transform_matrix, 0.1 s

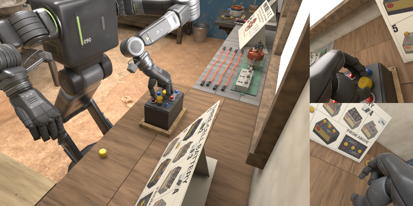R 324 -394 237, 0 0 -100, 100 0 0, 20, tips 15 22 124, 15 72 126, 6 44 74, -10 41 66, -21 39 59. L 385 14 153, 0 0 -100, -87 -48 0, 18, tips 15 -29 124, 24 -62 125, 7 -63 125, -10 -40 60, -21 -40 54. Base. Camera 780 -587 671, -46 65 -61, 81 58 2
right matrix: 0.004 1.000 0.001 0.324 1.000 -0.004 0.004 -0.394 0.004 0.001 -1.000 0.237; gripper: 0.020; thumb: 0.015 0.022 0.124; index: 0.015 0.072 0.126; middle: 0.006 0.044 0.074; ring: -0.010 0.041 0.066; little: -0.021 0.039 0.059
left matrix: 0.484 -0.875 0.001 0.385 -0.875 -0.484 0.002 0.014 -0.001 -0.002 -1.000 0.153; gripper: 0.018; thumb: 0.015 -0.029 0.124; index: 0.024 -0.062 0.125; middle: 0.007 -0.063 0.125; ring: -0.010 -0.040 0.060; little: -0.021 -0.040 0.054
base: 0.000 0.000 0.000

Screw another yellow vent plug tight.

right matrix: 0.004 1.000 0.001 0.324 1.000 -0.004 0.003 -0.394 0.003 0.001 -1.000 0.237; index: 0.015 0.071 0.126
left matrix: 0.155 -0.988 -0.003 0.385 -0.988 -0.155 0.003 0.014 -0.003 0.002 -1.000 0.152; gripper: 0.003; thumb: 0.017 -0.046 0.119; index: 0.023 -0.054 0.123; middle: 0.006 -0.056 0.122; ring: -0.010 -0.040 0.058; little: -0.021 -0.040 0.053
